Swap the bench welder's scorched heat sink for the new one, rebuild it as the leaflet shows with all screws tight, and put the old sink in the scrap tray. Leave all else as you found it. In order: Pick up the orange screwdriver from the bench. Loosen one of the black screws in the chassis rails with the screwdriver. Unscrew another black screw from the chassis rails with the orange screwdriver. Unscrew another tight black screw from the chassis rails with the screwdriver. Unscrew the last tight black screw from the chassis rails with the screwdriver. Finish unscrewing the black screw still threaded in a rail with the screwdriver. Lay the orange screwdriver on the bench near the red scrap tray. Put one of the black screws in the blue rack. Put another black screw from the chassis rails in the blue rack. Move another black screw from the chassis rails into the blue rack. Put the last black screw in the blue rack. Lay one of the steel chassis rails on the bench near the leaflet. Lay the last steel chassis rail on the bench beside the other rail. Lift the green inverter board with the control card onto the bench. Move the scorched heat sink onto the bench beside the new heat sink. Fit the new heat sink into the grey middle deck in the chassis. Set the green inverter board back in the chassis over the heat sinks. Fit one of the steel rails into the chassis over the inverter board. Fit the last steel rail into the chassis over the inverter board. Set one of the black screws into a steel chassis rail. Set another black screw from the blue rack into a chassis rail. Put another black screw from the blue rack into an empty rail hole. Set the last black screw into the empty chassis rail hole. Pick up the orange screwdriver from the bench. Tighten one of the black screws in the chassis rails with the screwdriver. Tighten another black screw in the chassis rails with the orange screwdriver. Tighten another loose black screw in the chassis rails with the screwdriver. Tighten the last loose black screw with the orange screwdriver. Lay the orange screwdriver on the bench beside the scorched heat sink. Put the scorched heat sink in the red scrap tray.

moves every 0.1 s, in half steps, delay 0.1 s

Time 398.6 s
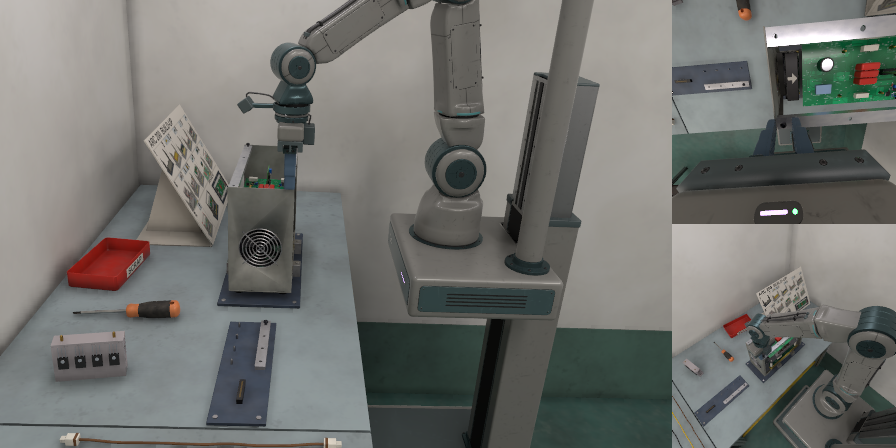C522 R483596537498600500495500600020e555496564

R500500500500500500497
hold
R500500500500500500497
hold
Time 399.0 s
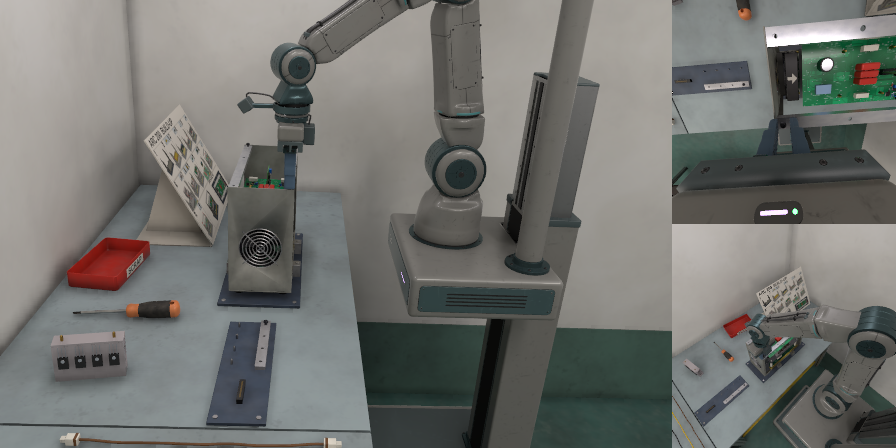C522 R483596537498600500495500600014e555496564

R500498500500500500497
hold
R500500500500500500497
hold
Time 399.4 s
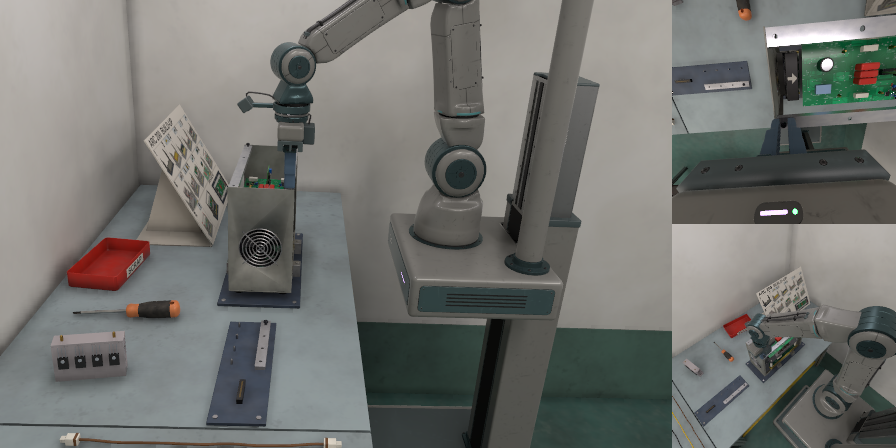C522 R483596537498600500495500600008e555496564

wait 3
R500498500
R498496499
R498494499
R500492500
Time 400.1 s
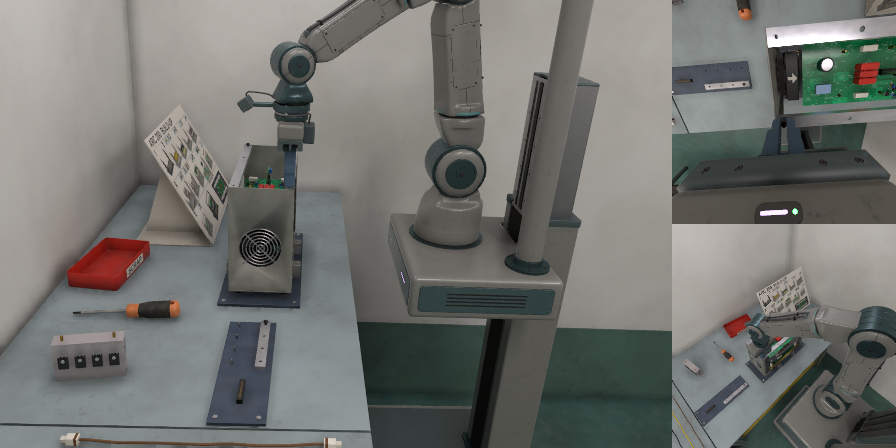C522 R483595537498600500495499600008e555496564

R500488500
R500484500
R500484500
R499486502
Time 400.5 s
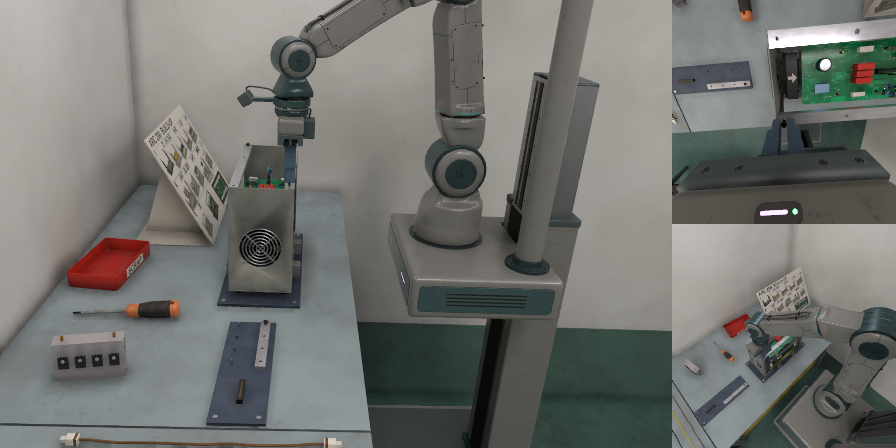C522 R483592536498600500495500600008e557496564

R499490502
hold
hold
hold
R494496471
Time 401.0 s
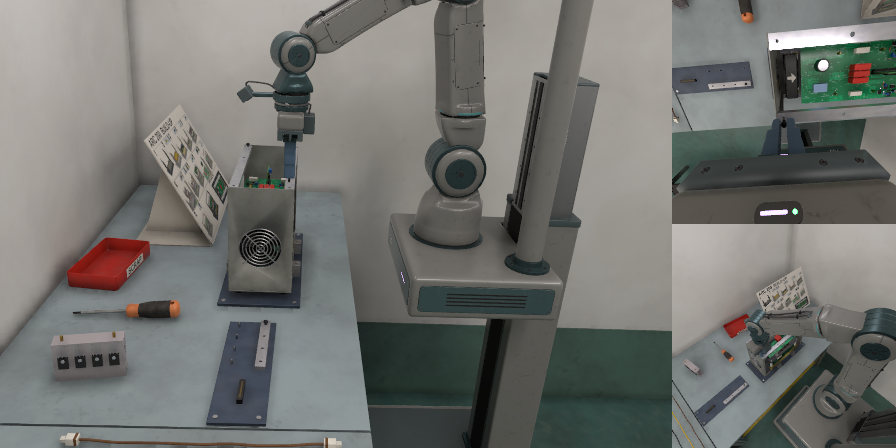C522 R482591537498600500495500600008e557496564

R488492442
R486490431
R491494431
R492508437
